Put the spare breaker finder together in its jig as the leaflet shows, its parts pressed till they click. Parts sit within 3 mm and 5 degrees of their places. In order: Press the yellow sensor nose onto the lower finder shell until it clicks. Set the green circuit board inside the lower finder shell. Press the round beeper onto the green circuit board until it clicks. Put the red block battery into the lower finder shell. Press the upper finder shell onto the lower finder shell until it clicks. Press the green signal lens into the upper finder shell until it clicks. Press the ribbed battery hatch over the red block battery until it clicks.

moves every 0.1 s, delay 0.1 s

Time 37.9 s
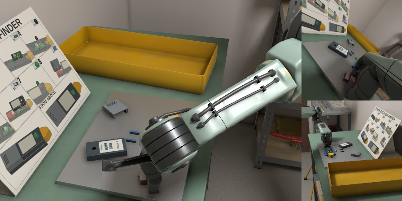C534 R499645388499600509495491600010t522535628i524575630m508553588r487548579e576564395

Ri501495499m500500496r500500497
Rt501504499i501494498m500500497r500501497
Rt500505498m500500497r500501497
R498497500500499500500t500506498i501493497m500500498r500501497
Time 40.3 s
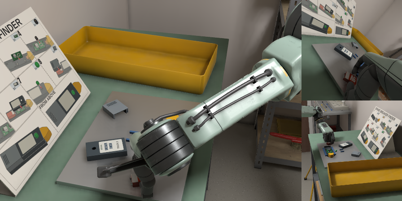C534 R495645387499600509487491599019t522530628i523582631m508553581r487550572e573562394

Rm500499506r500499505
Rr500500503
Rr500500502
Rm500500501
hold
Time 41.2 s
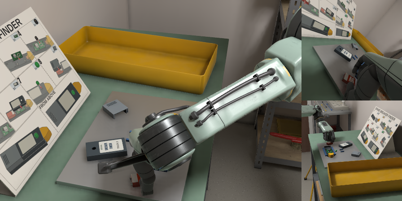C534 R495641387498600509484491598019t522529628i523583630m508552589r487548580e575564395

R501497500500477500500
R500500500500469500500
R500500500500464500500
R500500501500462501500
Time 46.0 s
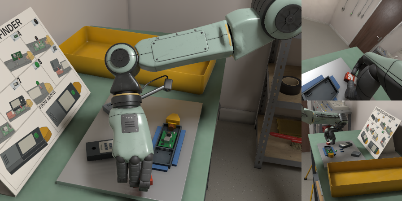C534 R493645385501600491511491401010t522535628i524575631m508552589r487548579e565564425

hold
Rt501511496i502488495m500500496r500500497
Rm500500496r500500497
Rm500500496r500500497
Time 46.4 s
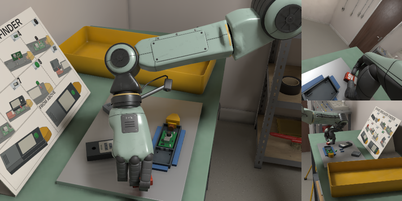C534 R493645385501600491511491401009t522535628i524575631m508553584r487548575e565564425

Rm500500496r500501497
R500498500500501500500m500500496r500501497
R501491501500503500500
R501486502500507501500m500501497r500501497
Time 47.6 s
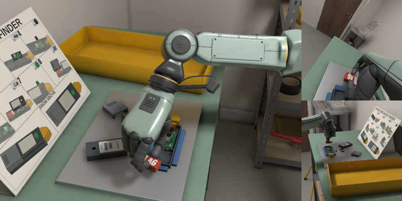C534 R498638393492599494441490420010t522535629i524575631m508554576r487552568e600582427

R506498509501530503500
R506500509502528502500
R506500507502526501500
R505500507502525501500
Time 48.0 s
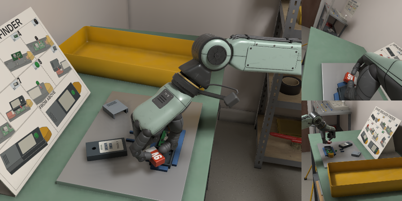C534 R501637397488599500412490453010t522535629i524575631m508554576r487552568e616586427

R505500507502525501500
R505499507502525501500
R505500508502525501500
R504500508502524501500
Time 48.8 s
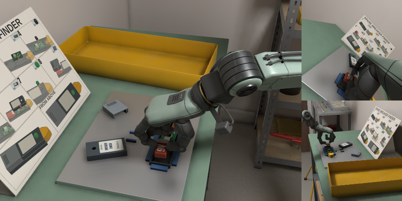C534 R505637404491599512403488521010t522535629i524575631m508554576r487552568e621586425

R501507502501505500500
hold
hold
R500500499
hold
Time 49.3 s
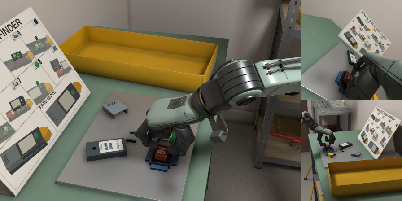C534 R506640405492599514406488530010t522535629i524575631m508554576r487552568e620586424

hold
R499500500499500498500
R499500500497500497500
R499501501
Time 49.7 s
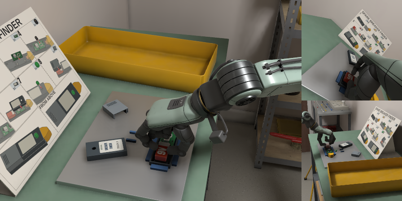C534 R505640405493599514405489530010t522535629i524575631m508554576r487552568e619586424

R500503501
R501504500
R501503499
R500502499
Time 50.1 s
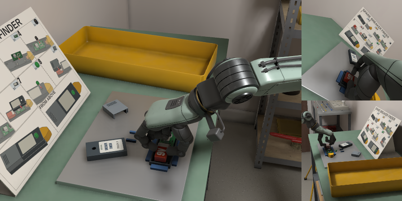C534 R505641405495599512405491530010t522535629i524575631m508554576r487552568e619586424

R499501498
R499501498499500500500
R500502500498500500500
R500504501495500501500
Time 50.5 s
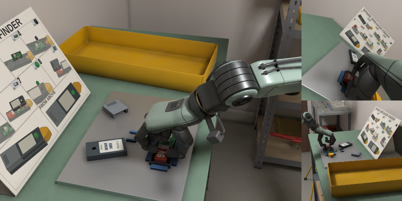C534 R505642404494599511405491531010t522535629i524575631m508554576r487552568e619586424

R501504502493500502500
R501504502493500502500
R501504502494500501500
R501502501497500501500
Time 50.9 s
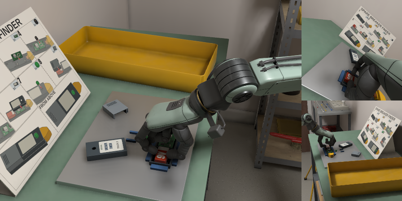C534 R505644405492600503405492531010t522535629i524575631m508554576r487552568e621586426

hold
R500502500
hold
hold
R500501500
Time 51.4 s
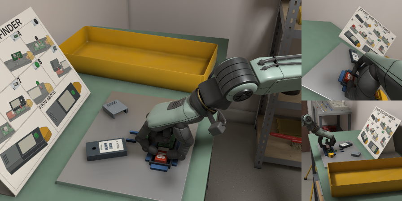C534 R505644405491600500405492531010t522535629i524575631m508554576r487552568e622586426

Rt501508497i501491496
R500500500t500503499i500497499
Rt500499500i500501500
hold
Rt500498500i500501500
Ri500501500
Rt500496500i500504500
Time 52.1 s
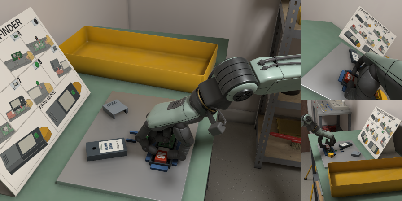C534 R505644405491600500405492531012t522534629i524576631m508554576r487552568e622586426

Rt500494500i499508500m500499504r500498503
Rt500496500m500498508r500497507
Rt500499500i499503499m500498509r500497508
R500499500m500499508r500499507
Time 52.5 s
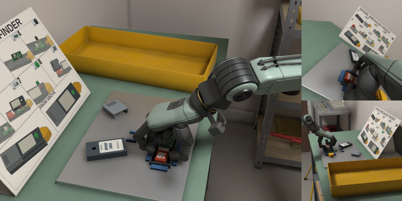C534 R505644405491600500405492531021t522528629i523583631m508553580r487550571e622586426

R500492500m500500506r500500505
R500484500r500500503
R500481500
R500484500
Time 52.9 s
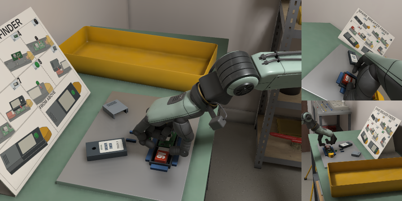C534 R505639405491600500405492532020t522529629i523583630m508552589r487549579e622586426

R500491500r500500501
hold
R500500500
hold
R500499500
hold
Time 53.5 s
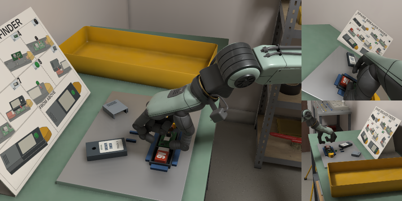C534 R505636405491600500405492531019t522529629i523583630m508552589r487549580e622586426

Re500505500
Re499510500
R500499500e499514500
Re498515499
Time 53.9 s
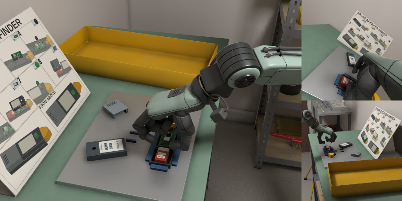C534 R505636405491600500405492531019t522529629i523583630m508552589r487549580e622588426

Re498517499
Re497519499
Re496520499
Re496520499
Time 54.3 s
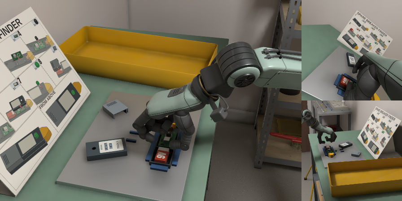C534 R505636405491600500405492531019t522529629i523583630m508552589r487549580e621596426

Re495519499
Re495517499
R500500500e496515499
Re496513499
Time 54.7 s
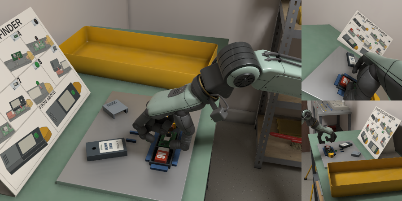C534 R505636405491600500405492531019t522529629i523583630m508552589r487549580e620604425

R499501500e497510499
Re498506499
hold
hold
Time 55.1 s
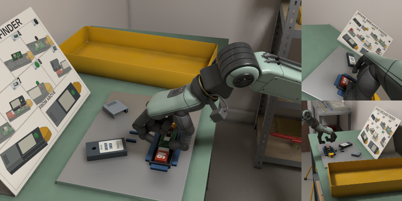C534 R505636405491600500405492531019t522529629i523583630m508552589r487549580e618608425

hold
Rt500500501i500501502m500500501
Rt500493510i500510512m499501514
Rt501478519i501526519m498516540
Rt501468517i505535515m499551555
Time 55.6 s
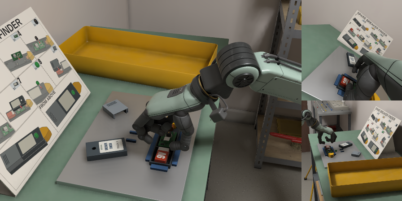C534 R505636405491600500405492531027t522525636i522590639m507552599r487549580e618608425

Rt498467507i506525506m501567542
Rt497479500i507511500m502552518
Rt497490499i504506499m502528502
hold
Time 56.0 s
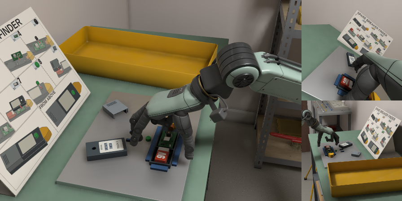C534 R505636405491600500405492531112t521489648i529622650m508619650r487549580e618608425

hold
hold
R498496501500495500500t500507501i500494501m500496500
R495493501500490500500t500511501i500491501m500492500
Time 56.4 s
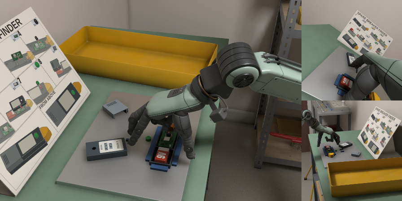C534 R505636405491600500405492530115t520487648i530625649m508625650r487549580e618608425

R490493502500482499500t500512500i500489500m500489500
R486496503500476499500t500510500i500490500m500489500
R483497503500472499500t500510500i500490500m500489500
R483497503500471499500t500510500i500490500m500490500
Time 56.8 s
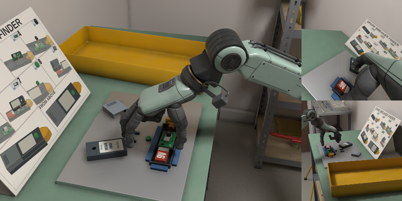C534 R501634406493600498400493501091t520502648i530611650m508612650r487549580e615608425

R483498503500470499500t500511500i500490500m500490500
R483500503500469499500t500505500i500490500m500489500
R482500503500468499500t500504500i500495500m500495500
R481500503501467499500t500503500i500496500m500495500
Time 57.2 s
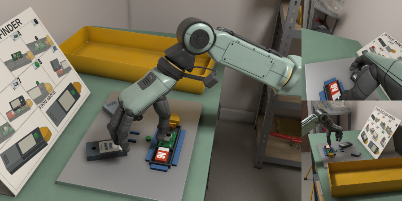C534 R493633407496600496410495456067t520512649i530598650m508599650r487549580e603606428

R480501503501465500500t500499500i501500500m500500501
R480501503501465500500t500504500i500497500m500497500r500500499
R481501503501467500500t500501500i500499500m500499500r500499500
R483501503501469500500t500504500i500498500m500498499
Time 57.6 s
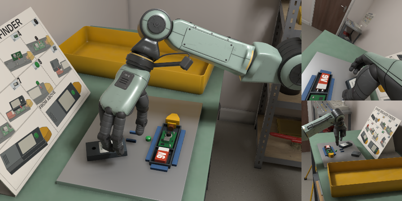C534 R485633408499600497445497417062t520515649i531596650m508596650r487549580e584598432

R485501502501472500500t500501500i500501500
R486500502501475500500
R487501502501476500500m500501500r500501500
R488502501501478500500
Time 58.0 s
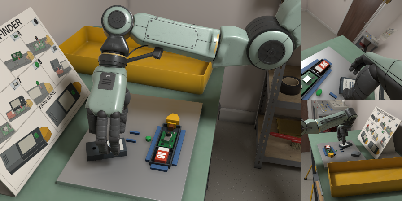C534 R478634409500600498483498401060t520517649i531596650m508595649r487548580e565586434

R489502501501481500500
R490502501501483501500
R492504501501486501500
R495506501501489500500
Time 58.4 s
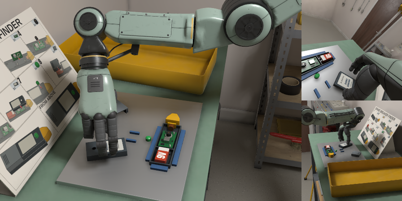C534 R473635410500600499512499401060t520517649i531596650m508596649r487549580e551572434

R497505501501494500500
hold
hold
hold
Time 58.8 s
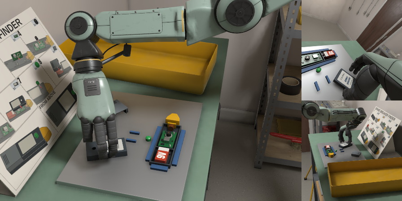C534 R472637410500600500520500402060t520517649i531596650m508596649r487549580e545564434

R501505500
R500510500
R500511500
R500508500
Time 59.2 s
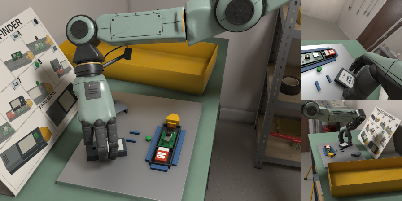C534 R472640410500600500520500402060t520517649i531596650m508596649r487549580e545563434

R500505500
hold
hold
Rt500502500i500498500m500499501
Rt500505500i500495500m500496501
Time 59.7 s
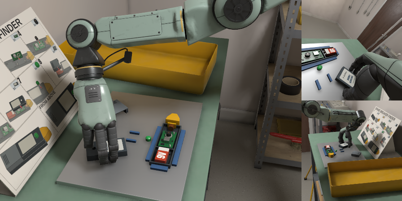C534 R472641410500600500520500402060t520517649i531596650m508596649r487549580e544562434

Rm500495500
Rt500504500i500495500m500494500
Rt499504500i500495500m500494500
Ri500495500m500495500
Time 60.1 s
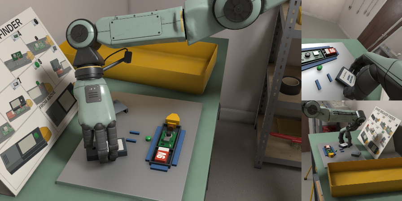C534 R472641410500600500520500402051t520521649i531591650m508591650r487549580e544562434

Rt500499500i500494500m500499500
Rt501516497i499492498m500492497r500500498
Rt503535491i499485496m499484494r500500496
Rt505549483i498479494m499478492
